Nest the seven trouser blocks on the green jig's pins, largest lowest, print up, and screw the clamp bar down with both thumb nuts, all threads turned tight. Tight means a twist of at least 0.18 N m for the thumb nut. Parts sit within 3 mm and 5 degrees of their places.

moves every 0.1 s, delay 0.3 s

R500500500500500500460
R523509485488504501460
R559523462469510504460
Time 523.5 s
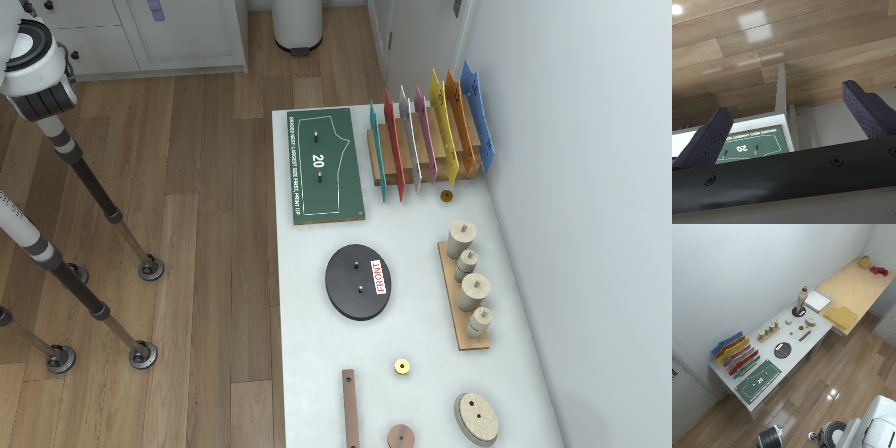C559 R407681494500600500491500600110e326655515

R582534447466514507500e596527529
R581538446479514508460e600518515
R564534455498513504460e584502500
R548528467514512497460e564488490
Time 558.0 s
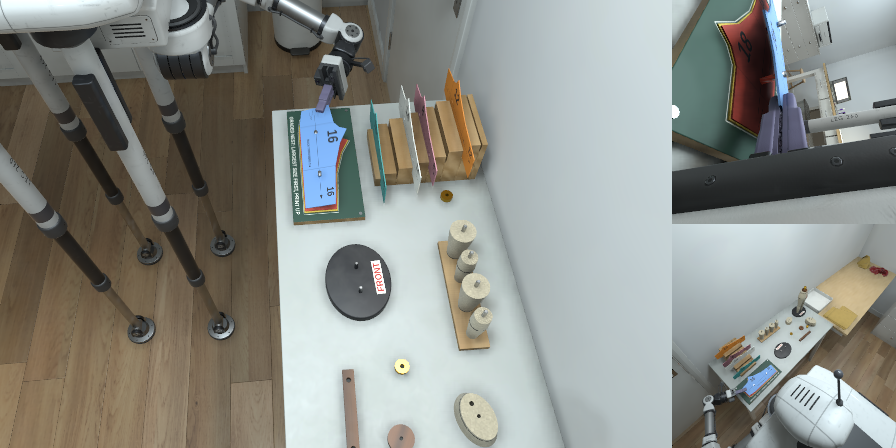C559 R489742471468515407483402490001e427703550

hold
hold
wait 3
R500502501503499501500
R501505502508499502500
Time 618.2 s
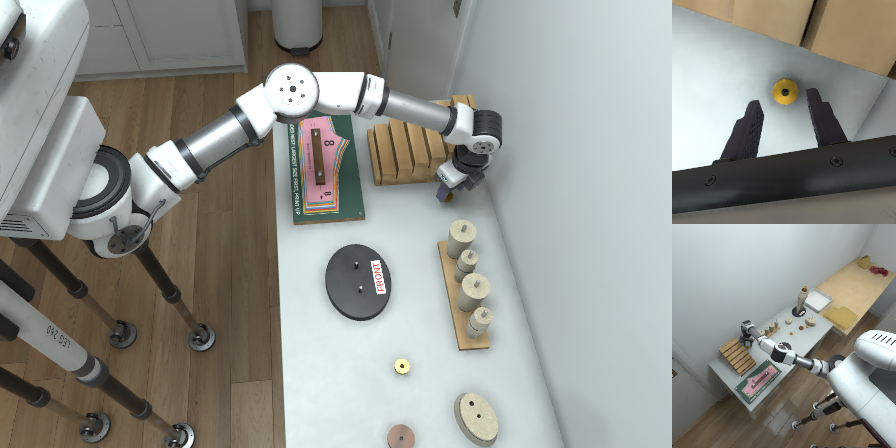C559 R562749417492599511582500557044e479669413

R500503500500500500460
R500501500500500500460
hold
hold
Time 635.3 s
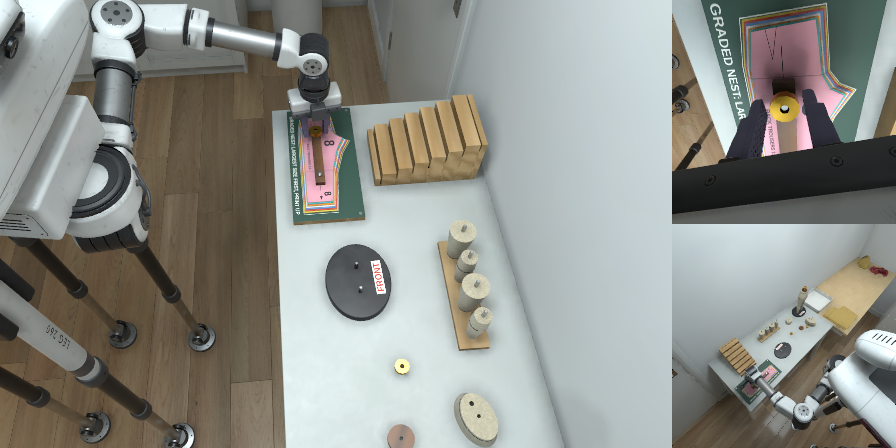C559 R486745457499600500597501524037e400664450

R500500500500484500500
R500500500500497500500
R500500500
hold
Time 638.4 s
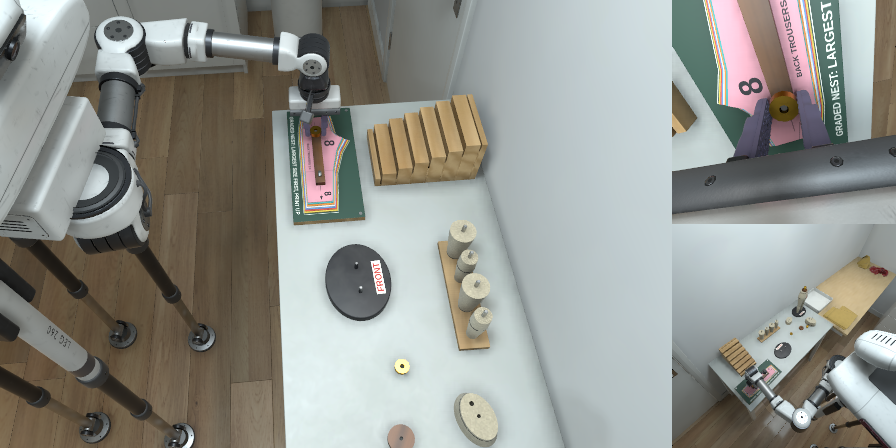C559 R487745457499600500400499506027e398676452

R499500501500561501500
R499500501500557501510
R500500500500538501500
hold
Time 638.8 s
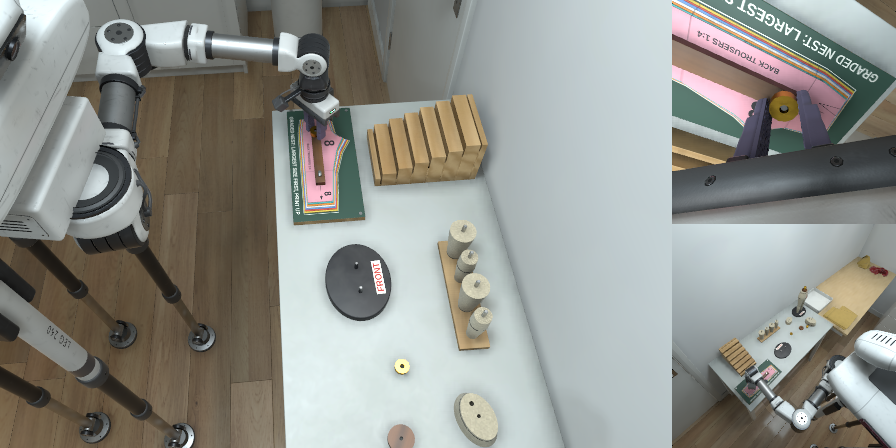C559 R487745457499600500438500579027e398678452

R500500500500503500500
hold
hold
R500500500
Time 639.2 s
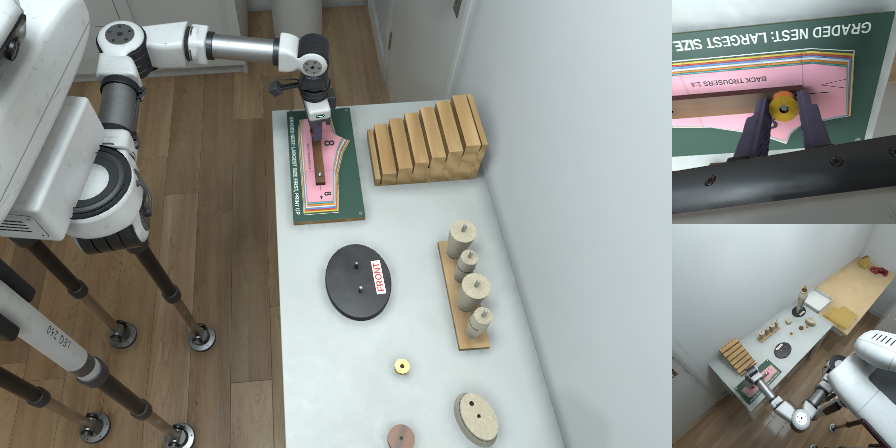C559 R487745457499600500478500598027e398679452

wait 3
R500500500500477500500e499501500
R500500500500453500500
R500500500500440500500
R500500500501440500500
R500500500501440500500
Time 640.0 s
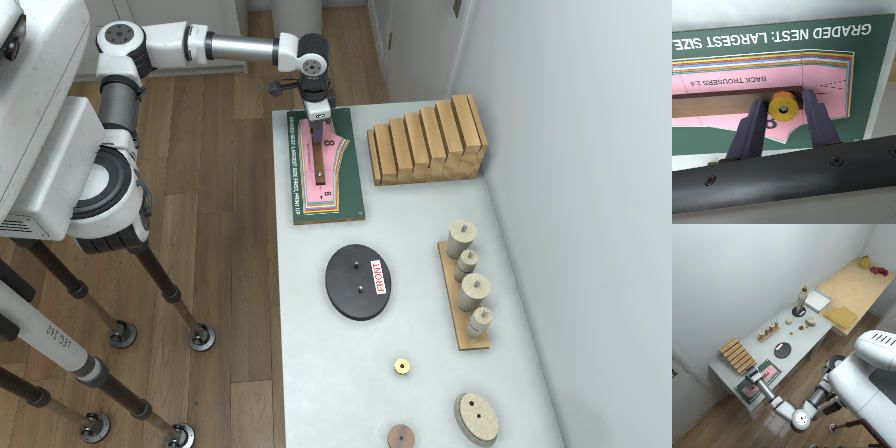C559 R487745457499600500469500595037e398679452

R500500500500439500500e500498500
R500500500500439499500
R500500500500439499500
R500500500501439500500
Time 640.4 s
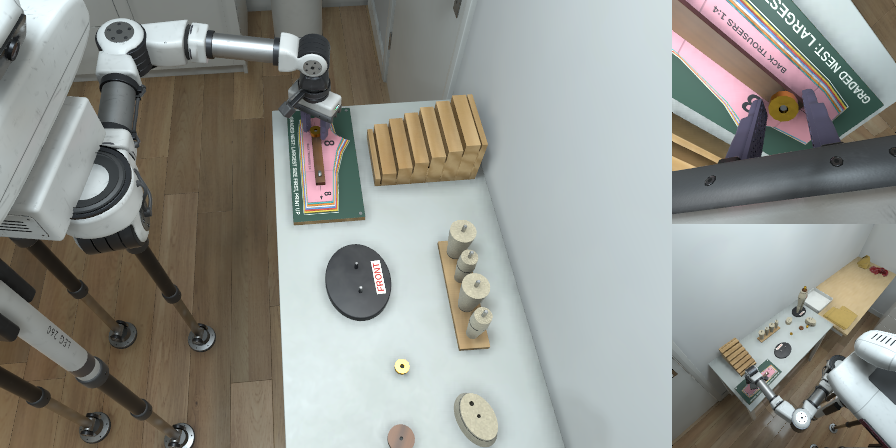C559 R487745457499600500413499550037e398677452

R500499500500439500500
R500500500500440500500
R500500500500440499500
R500500500501439500500
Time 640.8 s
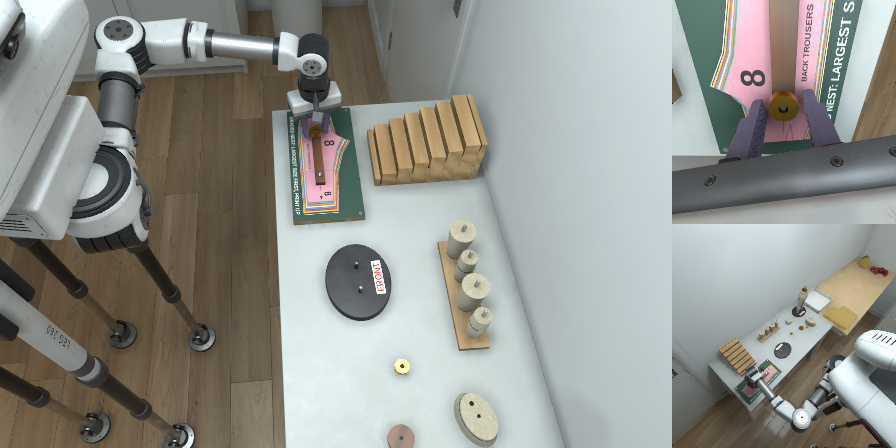C559 R487745457499600500405499468037e398676452

R500500500501439500500
R500500500500439500500e499495499
R500499500500439499500
R500500500500439499500
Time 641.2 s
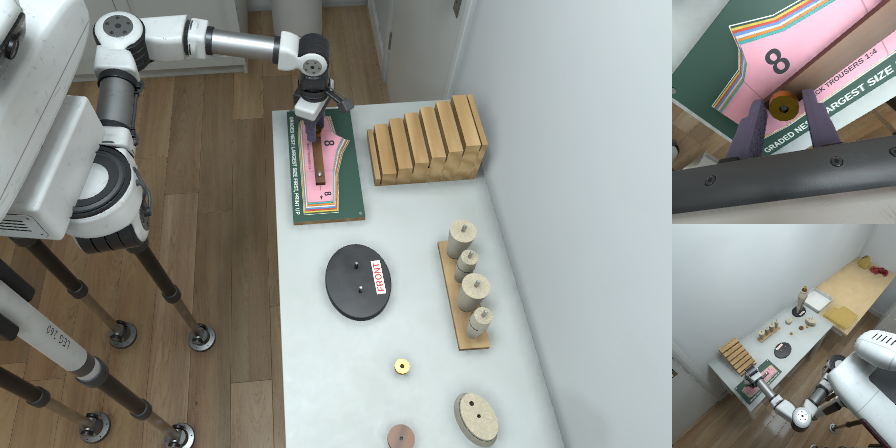C559 R487745457499600500460500408037e398673452

R500500500501440500500
R500500500501440500500
R500499500500439500500e502493499
R500500500500439499500
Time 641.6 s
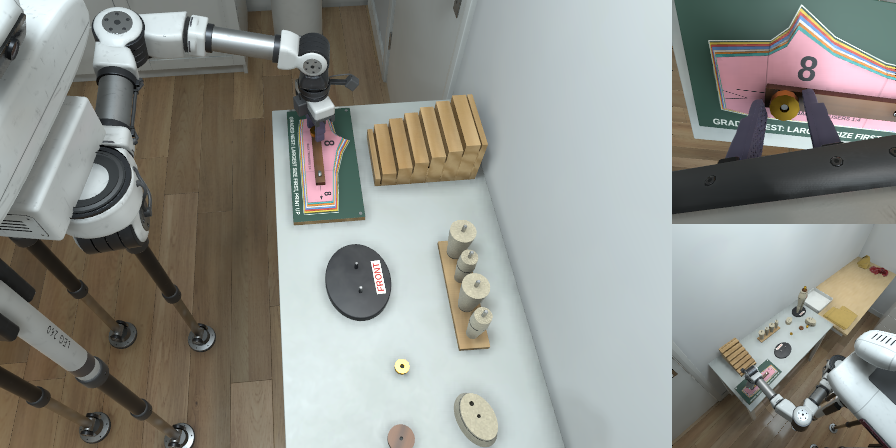C559 R487745457499600500543500410037e399670451

R500500500500439500500
R500500500501440500500
R501499500501439500500
R500500500500439500500
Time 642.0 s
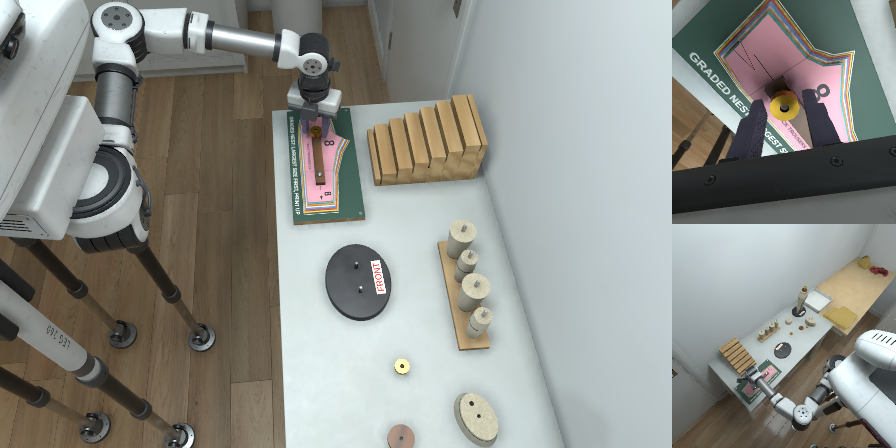C559 R487745457499600500598501482037e399667451

R500500500500443499463e502493498
R500500500500462500500
R500500500500484500500
R500500500500497500500
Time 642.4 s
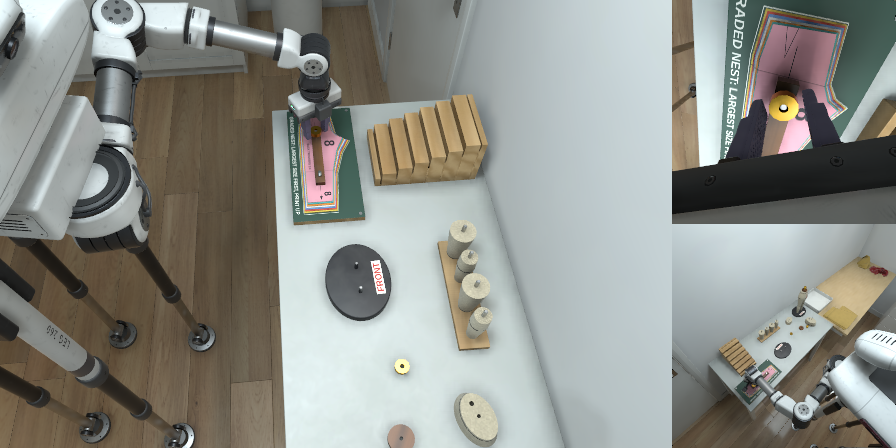C559 R487745457499600500585501553037e401662450

hold
hold
hold
hold
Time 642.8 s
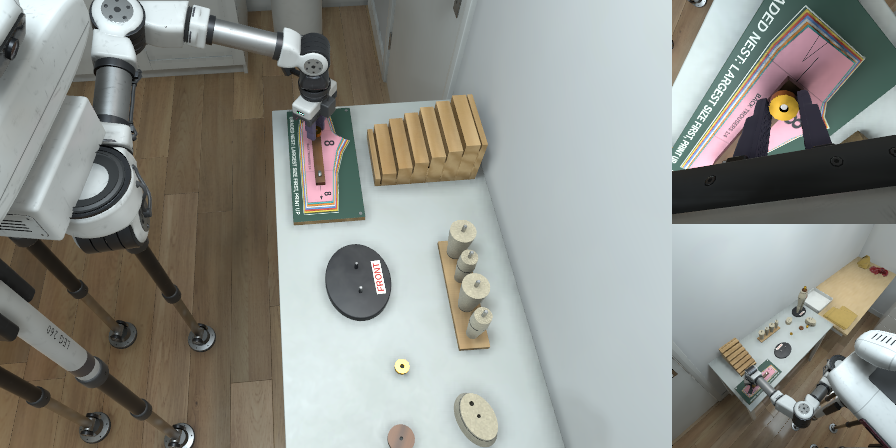C559 R487745457499600500554501584027e401661449

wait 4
R500501501500523500500
R500501501500547500500
R500501501500560500500
R500501501500561500500
R500501501500561500500
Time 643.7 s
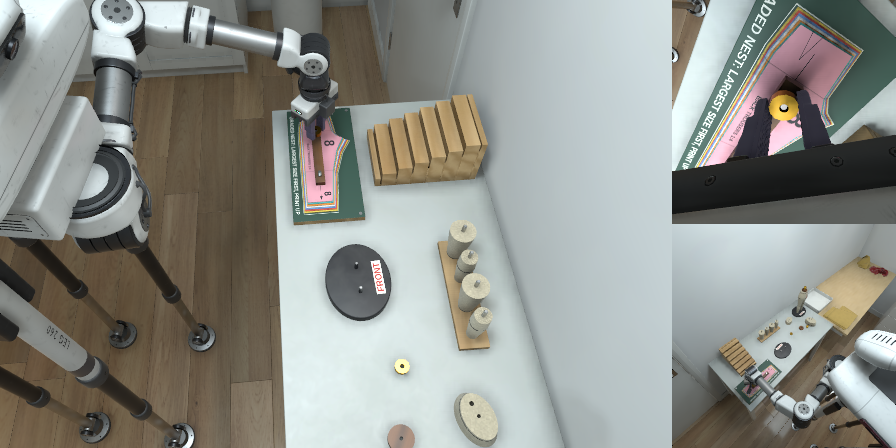C559 R487745457499600500562501579027e401662449

R500501501500561501500
R500501501500561501500
R500501501500561501500e497512502
R500501501500561501500
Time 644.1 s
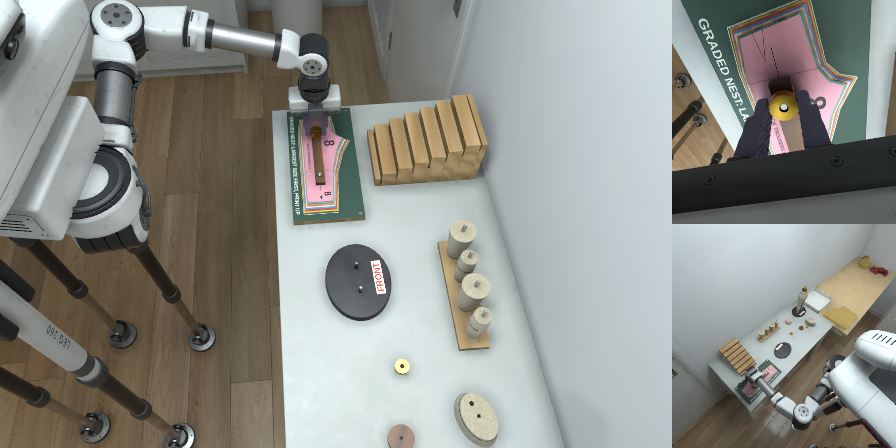C559 R487745457499600500600501497027e400666450

R500501501500561501500
R500501501500561501500
R500501501500561501500
R500501501500561501500
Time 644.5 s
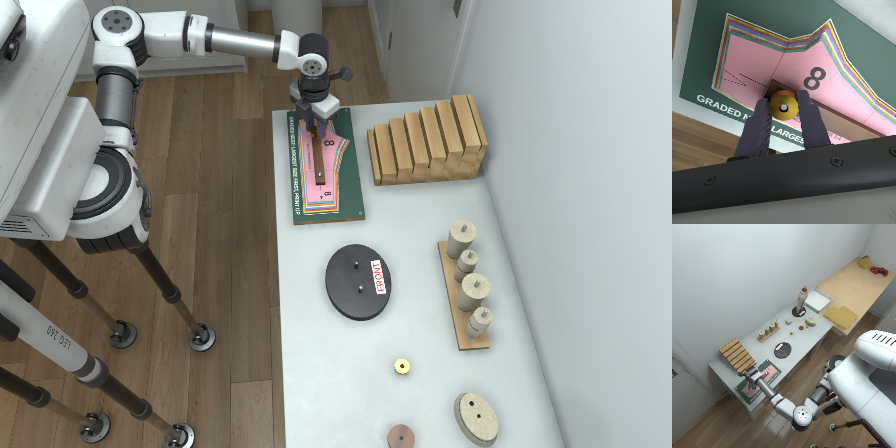C559 R487745457499600500564501423027e399670451

R500501501500561500500
R500501501499561500500
R500501501499561501500
R500501501500560501500
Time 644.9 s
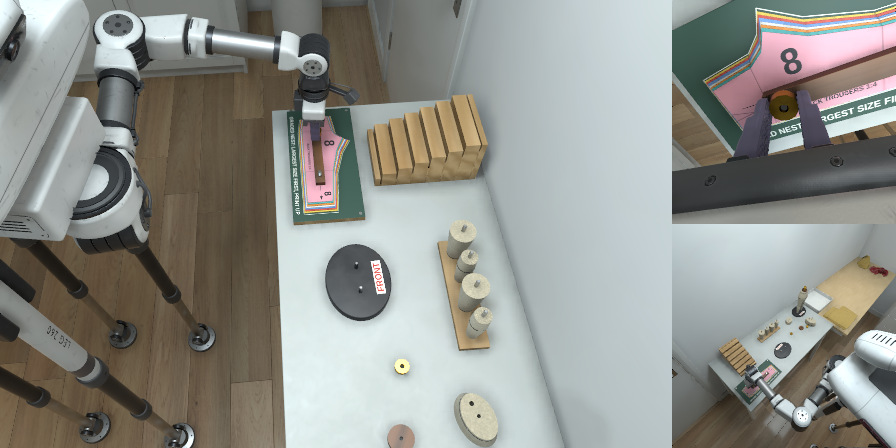C559 R487745457499600500485500401027e399673452

R500501501500560501500
R500501501499561501500
R500501501499561501500
R500501501500561501500
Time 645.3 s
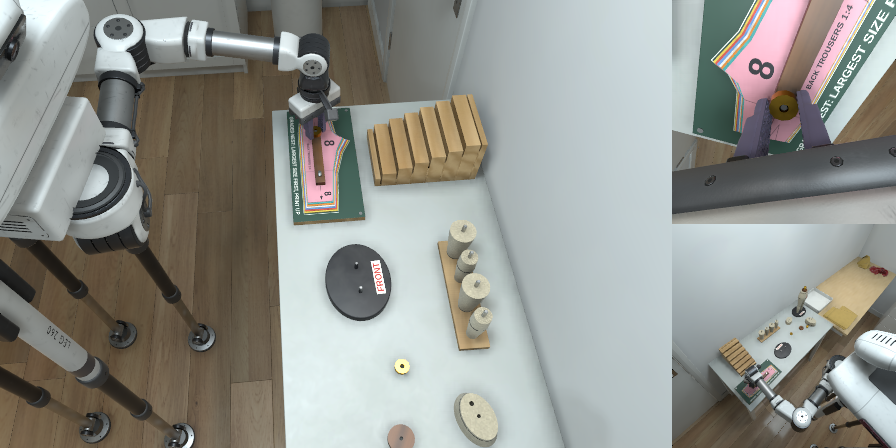C559 R487745457499600500416499445027e398675452

R500501501500561500500
R500501501500561500500
R499501501500560501500
R499501501500560501500
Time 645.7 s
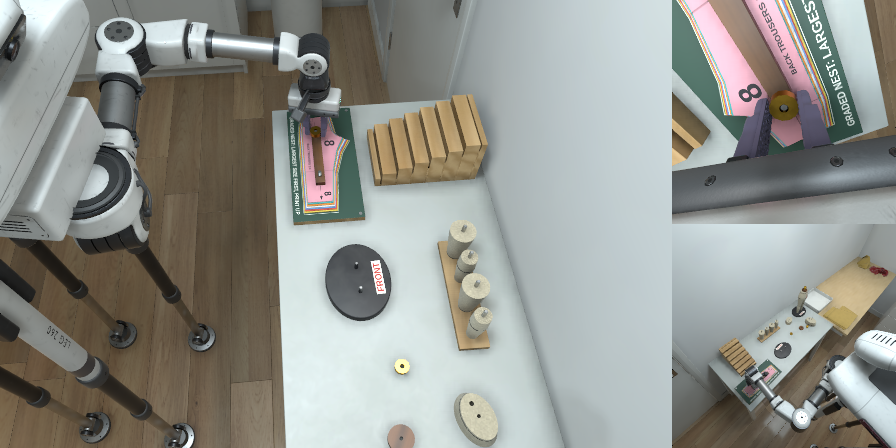C559 R487745457499600500404499527027e398677452

R499501501500557501510
R499501501500538500500
R499501501500517500500
hold
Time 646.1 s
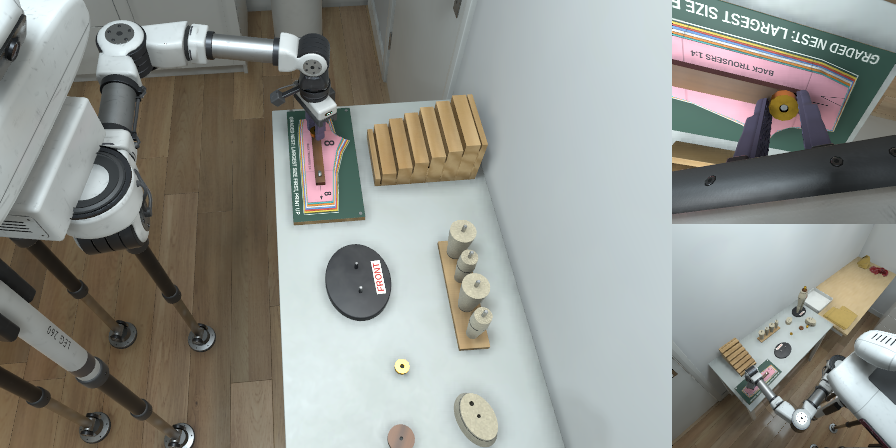C559 R487745457499600500446500584027e398678452

hold
hold
R501500499
hold
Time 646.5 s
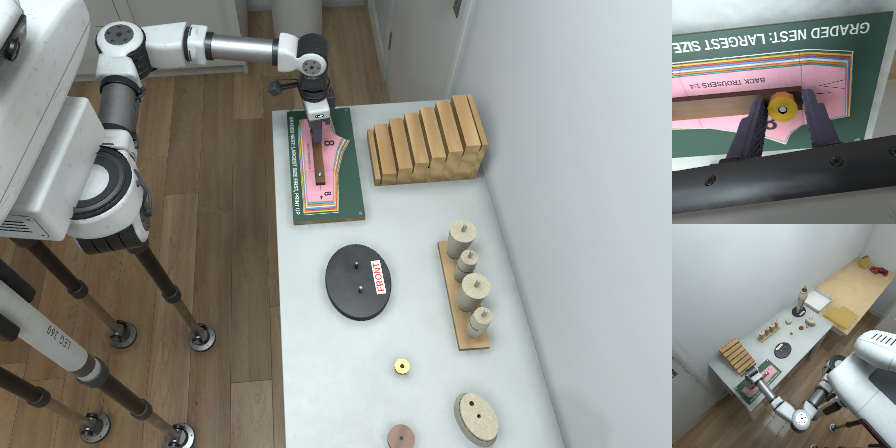C559 R486745458499600500478500598037e397679452

hold
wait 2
R500500500500476500500e500501500
R500500500500453500500
R500500500500440500500
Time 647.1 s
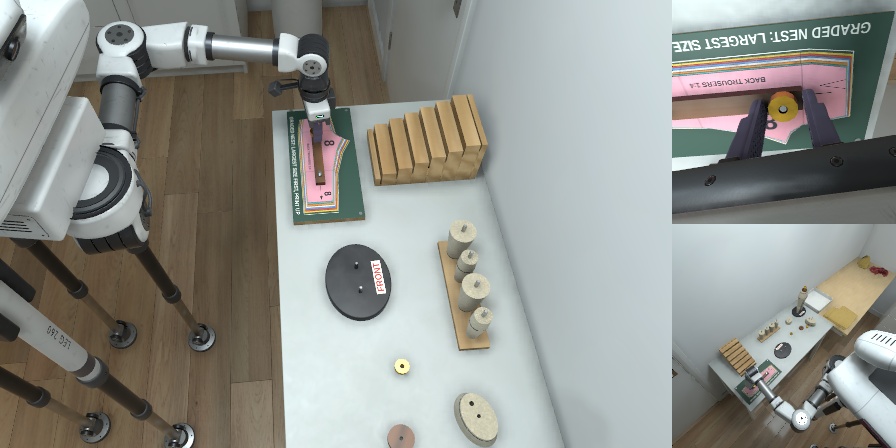C559 R487745457499600500478500598037e398679452

R500499500500439500500
R500500500501438500500
R500500500501438500500e500498500
R500500500500438500500
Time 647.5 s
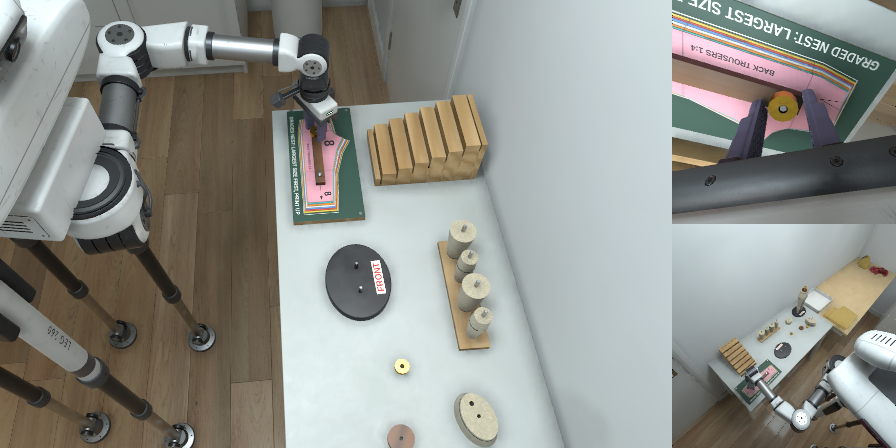C559 R487745457499600500433499574037e398679452

R500500500500439499500
R500500501500439500500
R500500500501439500500
R500500500501438500500
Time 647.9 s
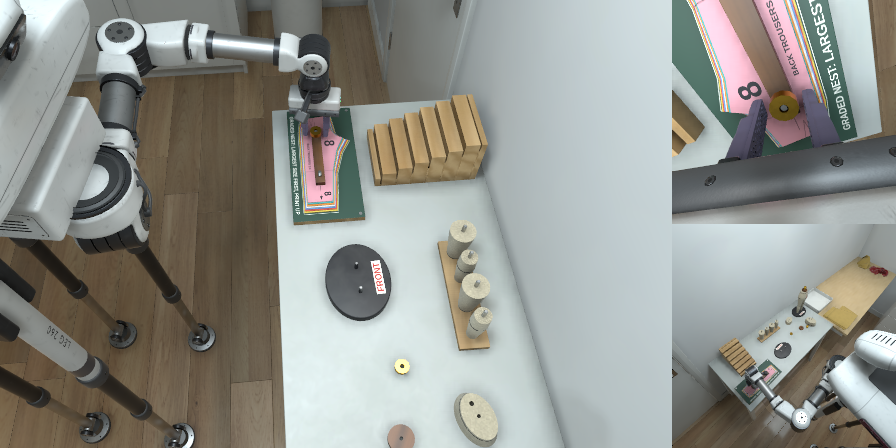C559 R487745457499600500400499498037e398677452

R500500499501438499500
R500499500500438499500
R500500500500439499500
R500500501500439500500
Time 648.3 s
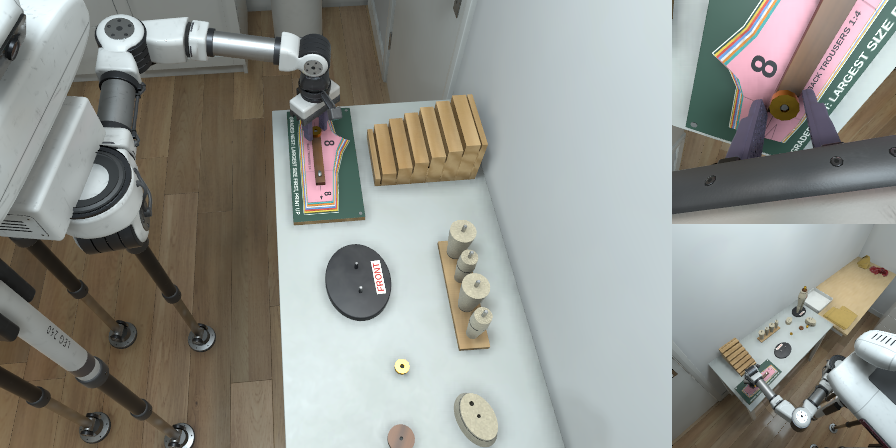C559 R487745458498600500436499423037e398675452

R500500500500439500500
R500499500501438500500e500494499
R500500499501438500500
R500500500501439499500
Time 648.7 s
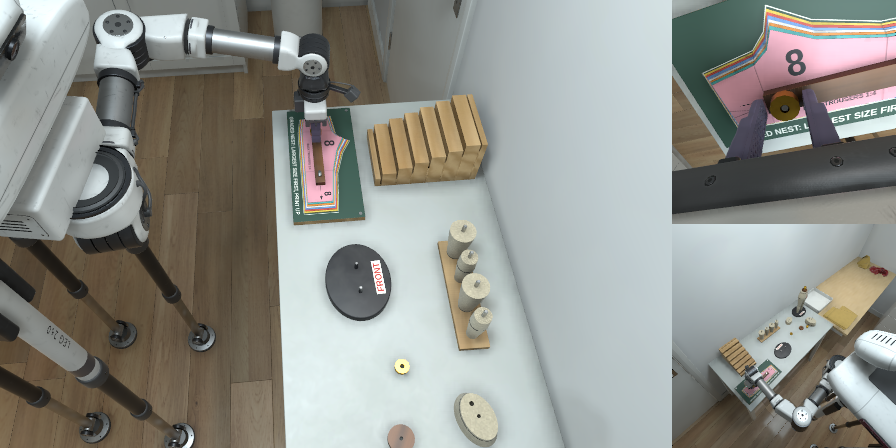C559 R487745458499600500516500401037e399672451

R500500500500439499500
R500499500500439500500
R500500500500442500463
R500500500501461500500
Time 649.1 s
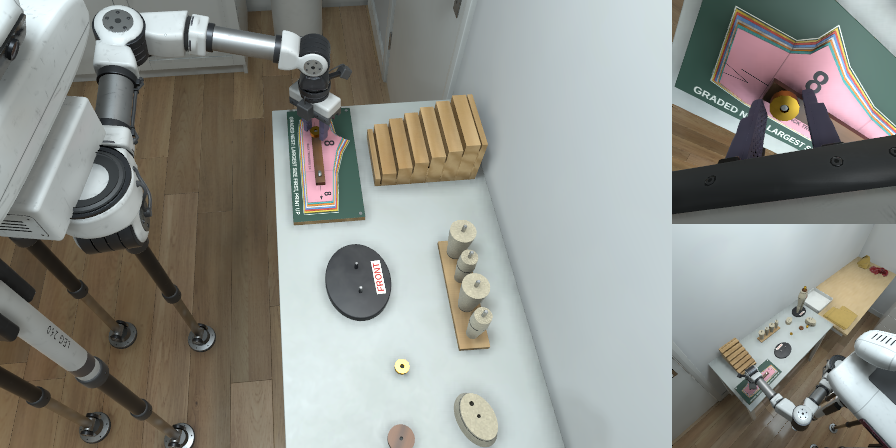C559 R487745457499600500585501447037e399669451

R500500500500483500500
hold
hold
R500500500
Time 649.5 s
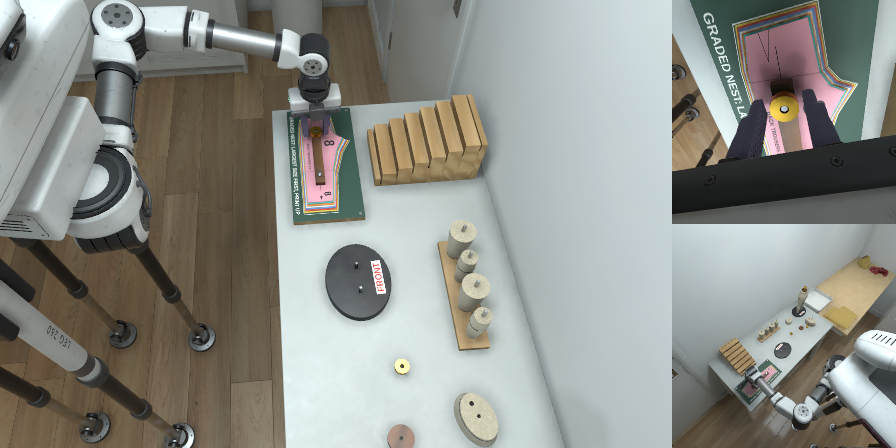C559 R487745458499600500598501519037e400665450

hold
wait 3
R500500500500523500500
R500500500500545500500
R500500500500558500500
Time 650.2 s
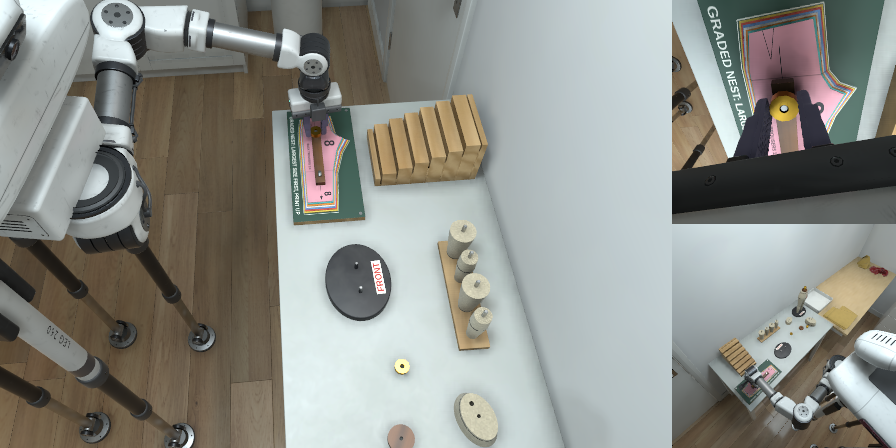C559 R487745458499600500598501522027e400665450

R500500500500559500500
R500500500500559500500e497511502
R499500500499559501500
R499500500499559501500
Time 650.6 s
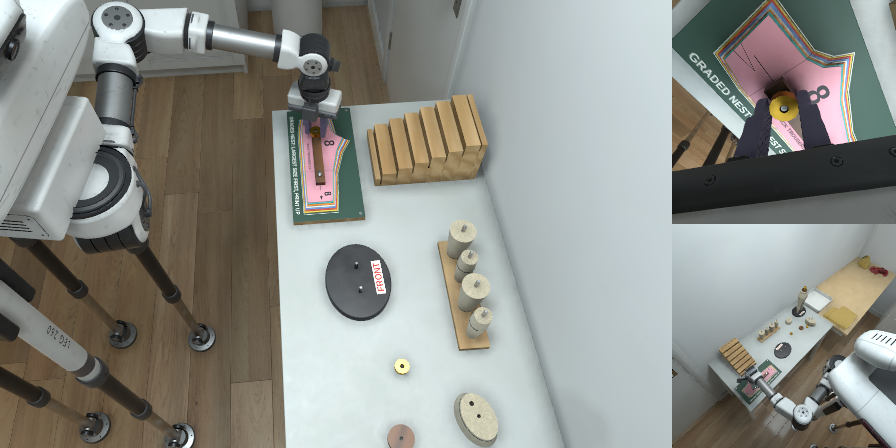C559 R487745457499600500593501463027e399667451

R499500500500559501500
R499500500500559500500
R499500501500559500500
R499500501500559501500
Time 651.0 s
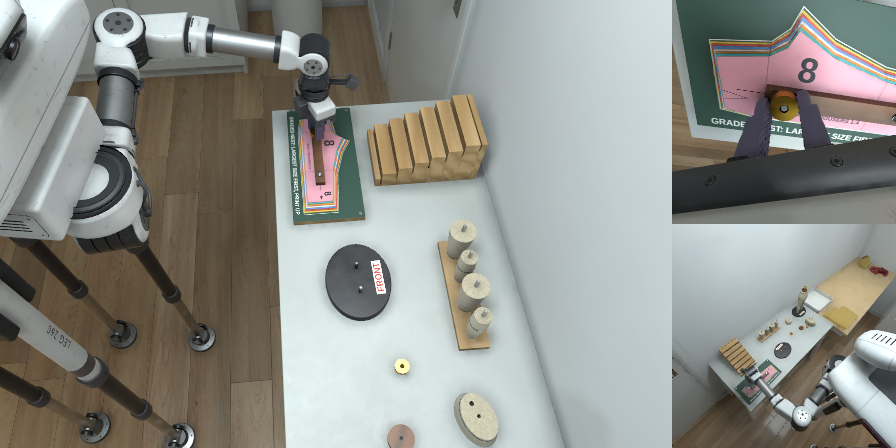C559 R487745457499600500536500407027e399671451

R499500501500558501500
R499500501499558501500
R499500501499557501500
R499500501500550501500
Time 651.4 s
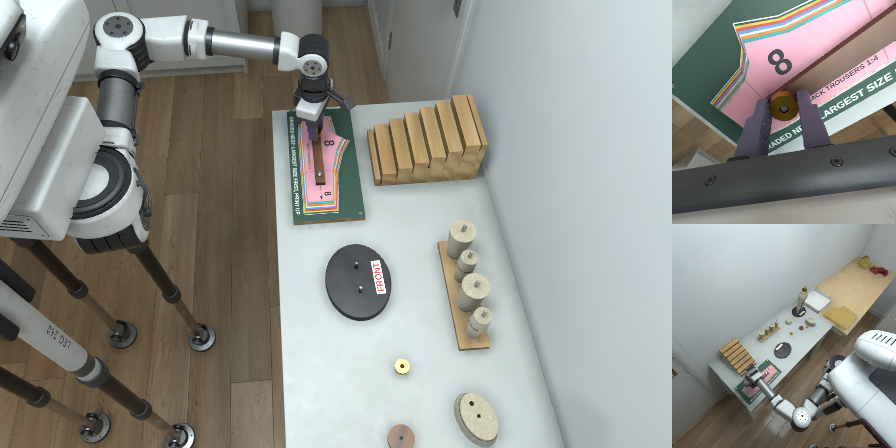C559 R487745457499600500456500410027e398674452

R499500501500542501500
R499500501500537501500
R499500501500534501500
R499500502500522501500
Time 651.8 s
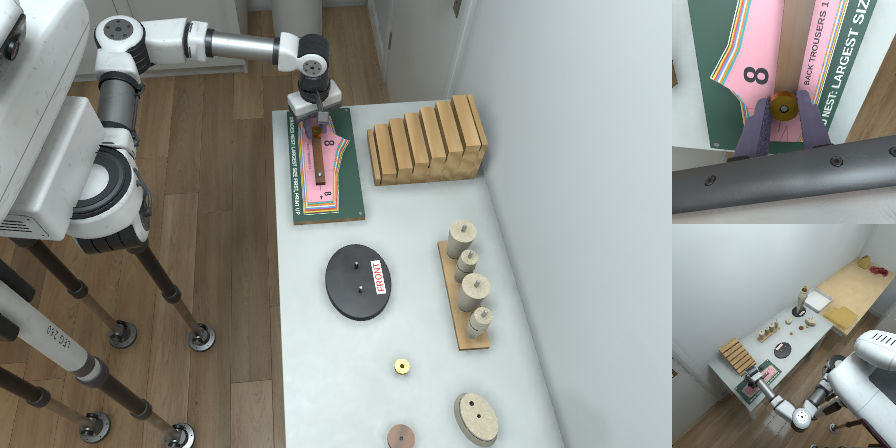C559 R487745457499600500410499456027e398676452

hold
hold
hold
R500500501500512501500
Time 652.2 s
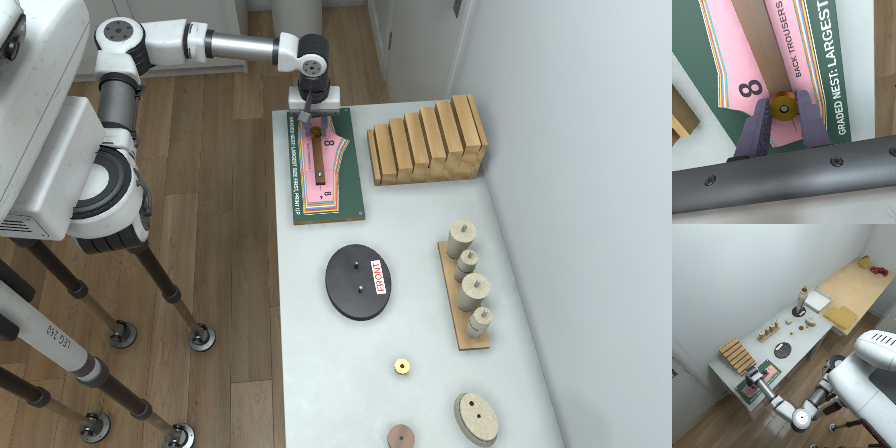C559 R487745457499600500400499501027e398677452

R500500501500525501500
R500500502500531500500
R500500502500530500500
R500500502501519500500
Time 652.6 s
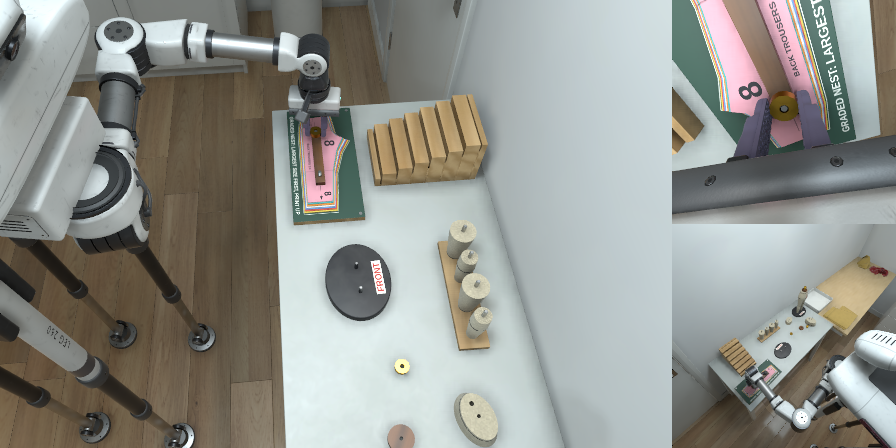C559 R487745457499600500401499512027e398677452

R500500501501509500500
hold
hold
R499500500500500501517e499503500
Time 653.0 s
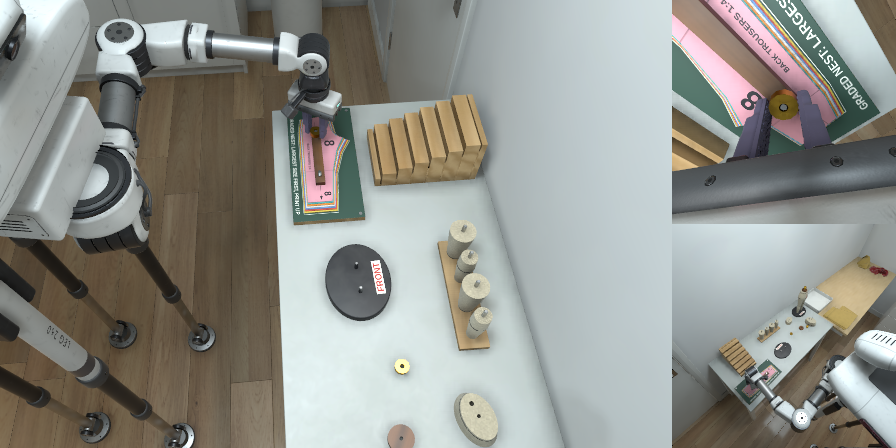C559 R487745458499600500410499543027e398678452

R499499499500499501500
R501490494500498501500
R504480487500496500500
R510481471500491500500
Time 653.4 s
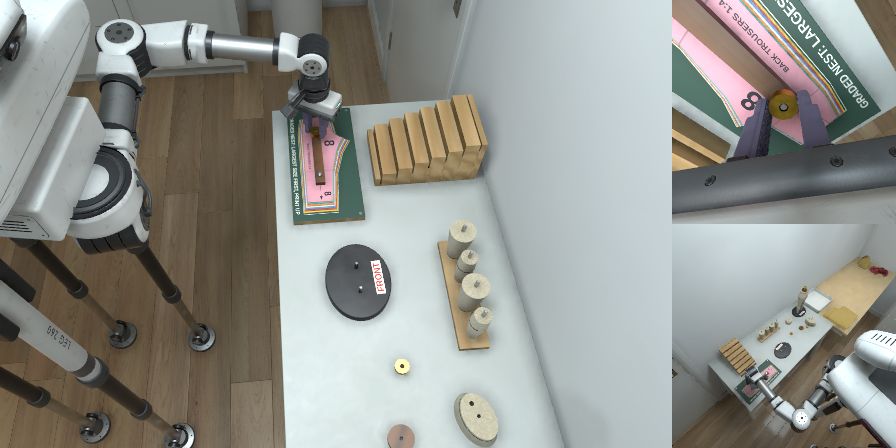C559 R487745458499600500410499544029e398678452

R514489456500485500500
R518496444500482500500
R520499439500480499500
R520501436499479499500
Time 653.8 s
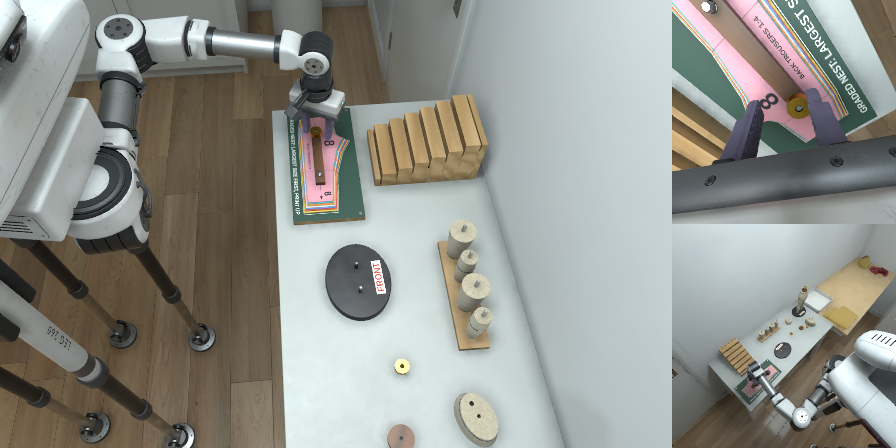C559 R489739450499600500406499535044e399675452

R520502435499479500500
R520503435499479500500
R520504436500479500500
R520504436500479499500
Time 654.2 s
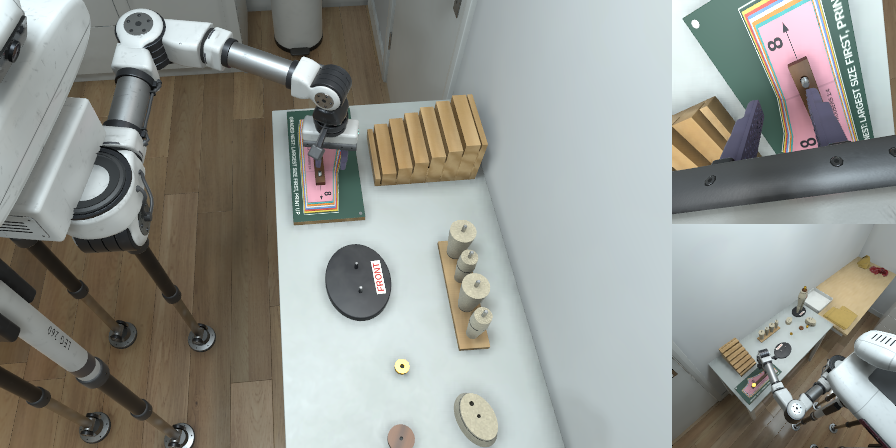C559 R496739425499600500400499508044e409672452

R520504436500479499500e552500487
R520504436499479499500
R520504436499478500500
R520504436499478500500
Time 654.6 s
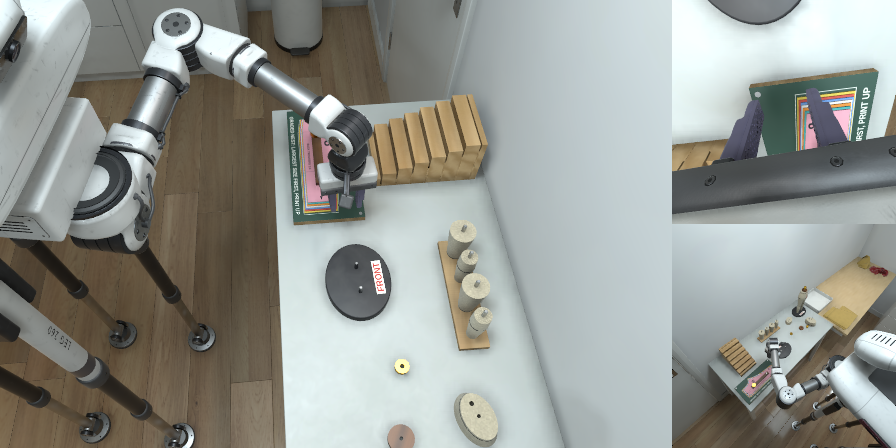C559 R503740402499600501402499482044e427669449

R521504436499479499500
R520505436499479499500
R520505437500479500500
R520505436500479500500
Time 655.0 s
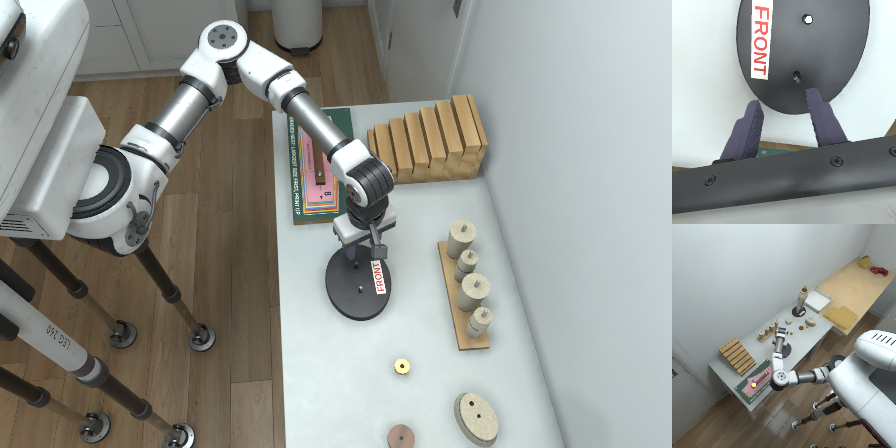C559 R511741376499600500411499454044e449669440

R520506436500479499500
R519508437499479499500
R519508438499480499500
R517510445499482500500
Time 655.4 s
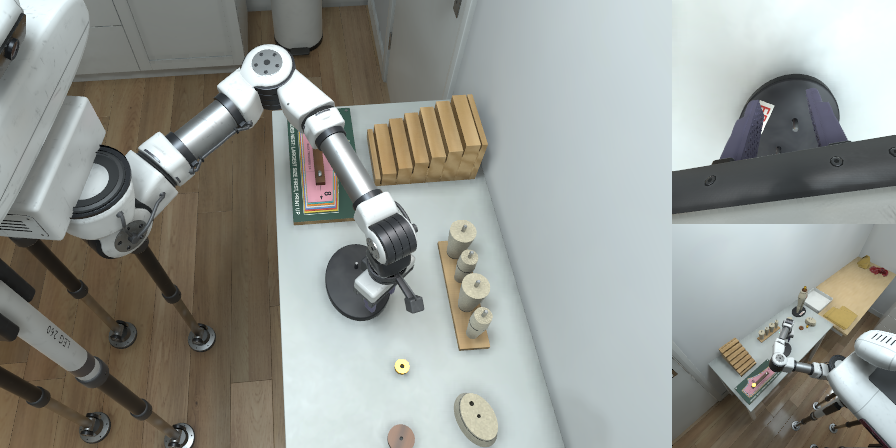C559 R520744347499600501431500428044e470669424

R514512454500485500500
R508509473500490499500
hold
hold
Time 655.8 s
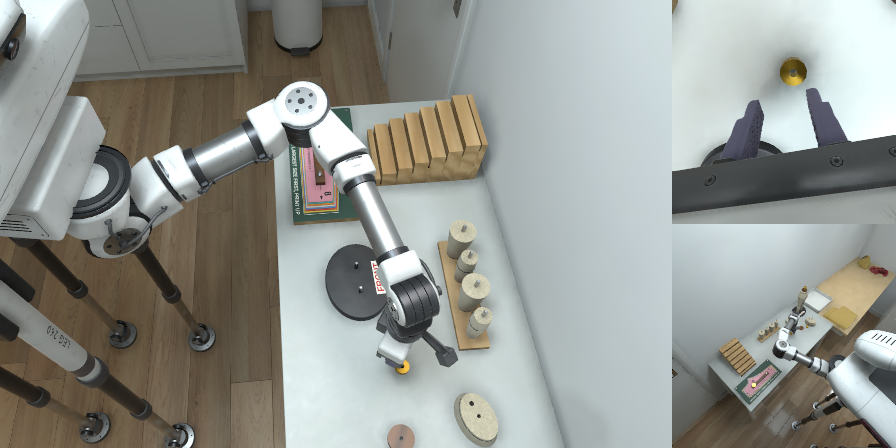C559 R527748324499600500452500412044e485672404

hold
hold
hold
hold
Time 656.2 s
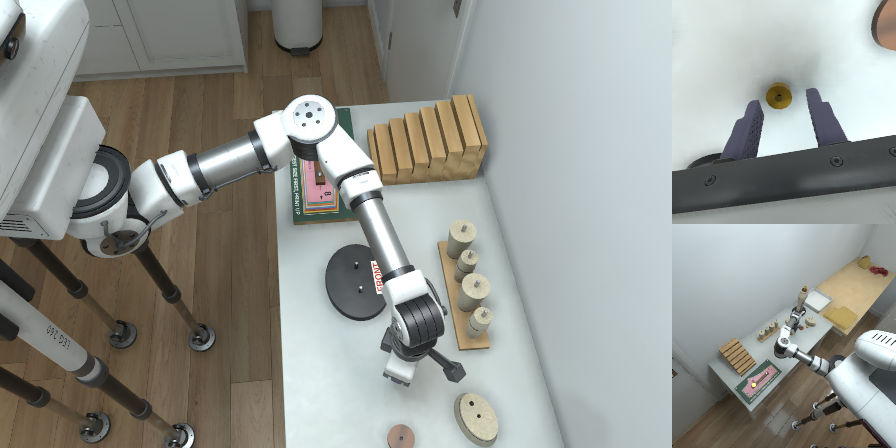C559 R528749319500600500458501409044e488673398

R501499500
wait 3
R501509502
R501518504500499501500
R501519504
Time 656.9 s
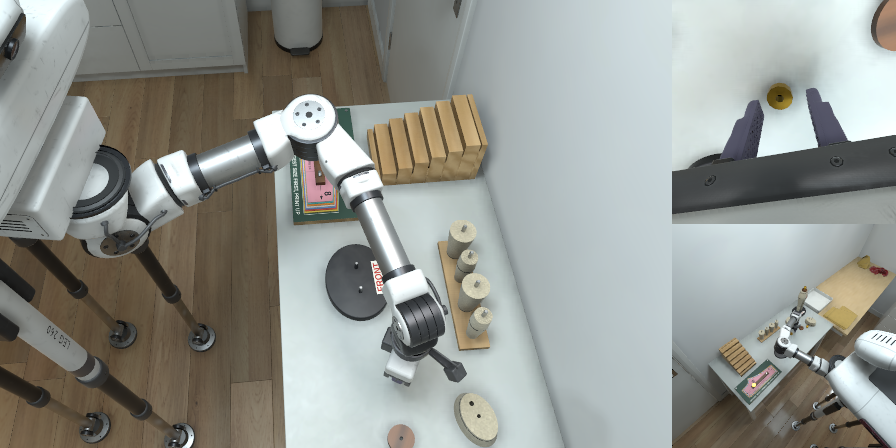C559 R528749319501600500457500410044e488673398

R501512502500499500460
R500505501500500499460
R500501500500500500460
R500500500
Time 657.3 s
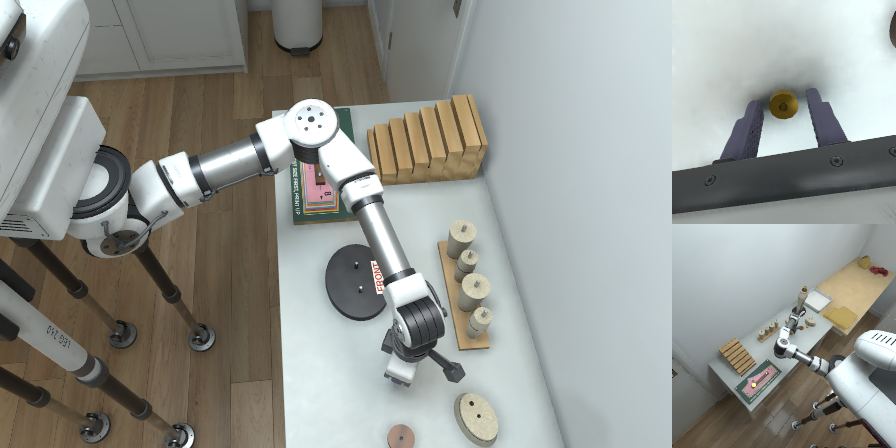C559 R529755320500600500458500409044e488676398

hold
R500500500500500500467
hold
hold
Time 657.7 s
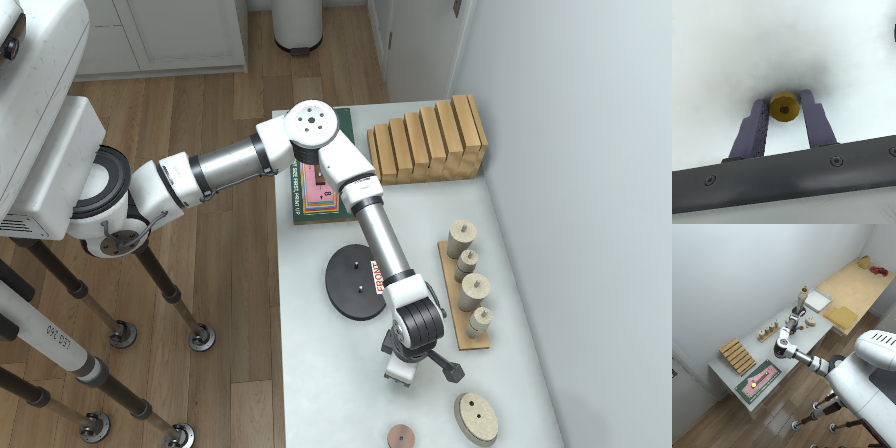C559 R529756320500600500458500409028e488676398

R500498501
R498487505500497500500
R496476511500491500500
R490474526500479500500
R485480541500468500500e476486538
R480484553499459500500e468485545
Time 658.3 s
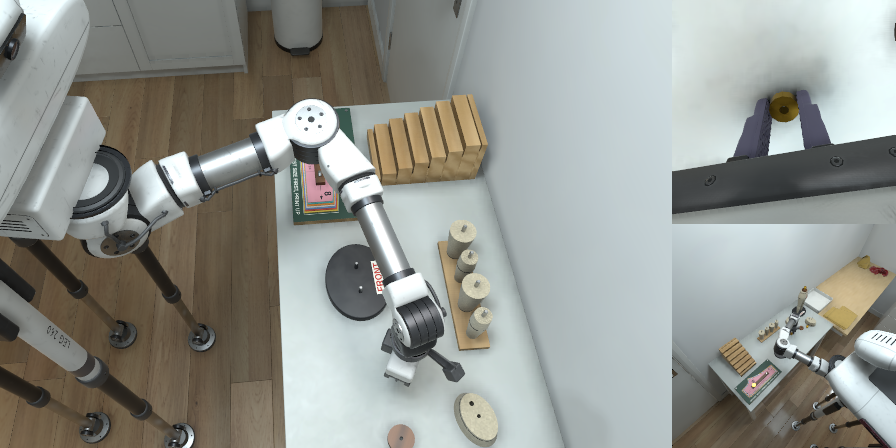C559 R529754321500600500460500409027e488675399

R479487558500454501500
R478488560500452501500
R477490560500452501500
R477491561500452501500
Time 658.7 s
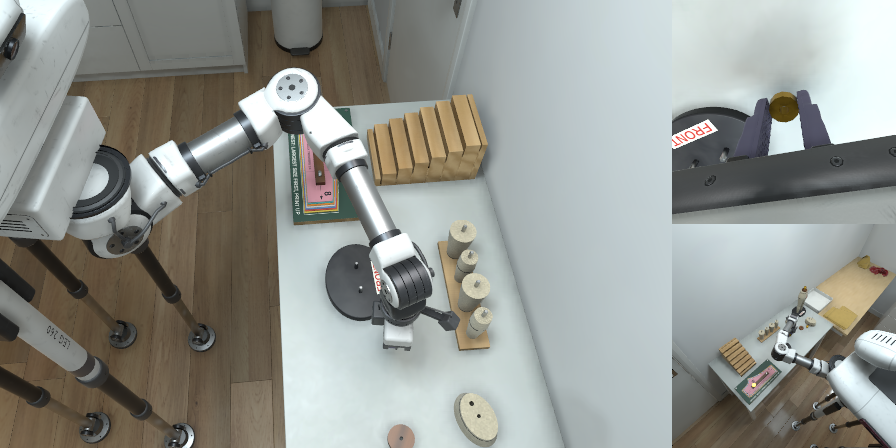C559 R523745336500600500498500400027e479669412

R477491561500452501500
R477492561500452501500e447497534
R477492561500452500500e446504531
R478492561501452501500e446499525
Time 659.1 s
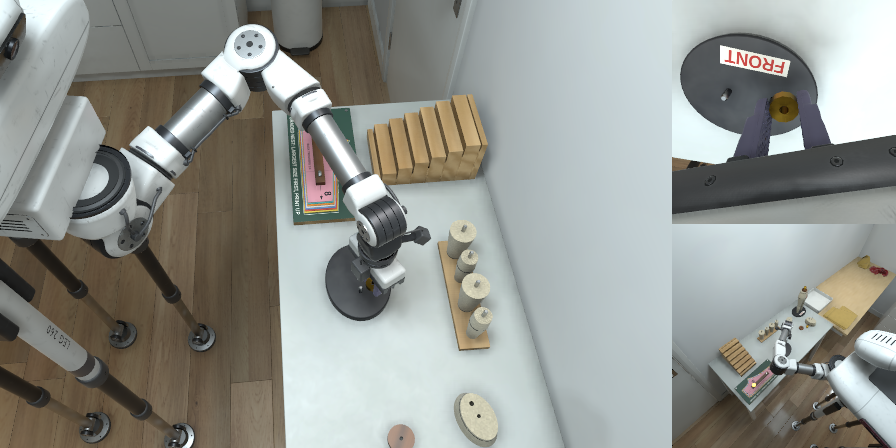C559 R514741360500600500561500421027e461661430

R478492561501452501500e446493518
R478492560501452501500e446503518
R477492561500452500500e446504514
R478492561500452500500e449497508
